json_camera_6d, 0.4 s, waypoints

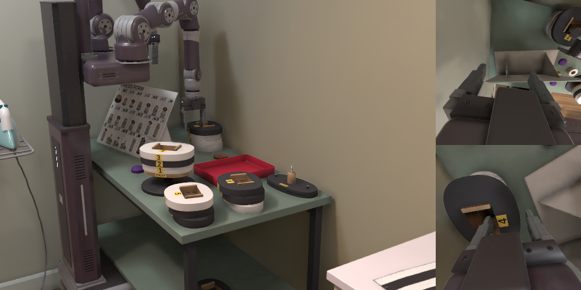R -104 -85 2210, 1 96 28, -91 13 -39, 72. L -309 -386 2321, 0 96 28, 51 24 -83, 94. Base. Camera 1366, -1 -96 -28
{"right": {"position": [-0.104, -0.085, 2.210], "rotation": [0.405, 0.254, -0.878, -0.914, 0.125, -0.385], "gripper": 0.072}, "left": {"position": [-0.309, -0.386, 2.321], "rotation": [0.863, -0.144, 0.484, 0.505, 0.244, -0.828], "gripper": 0.094}, "base": [0.000, 0.000, 0.000]}

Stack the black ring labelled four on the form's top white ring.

{"right": {"position": [-0.104, -0.075, 2.213], "rotation": [0.405, 0.262, -0.876, -0.914, 0.128, -0.384], "gripper": 0.032}, "left": {"position": [-0.308, -0.386, 2.321], "rotation": [0.863, -0.144, 0.484, 0.505, 0.244, -0.828], "gripper": 0.094}, "base": [0.000, 0.000, 0.000]}
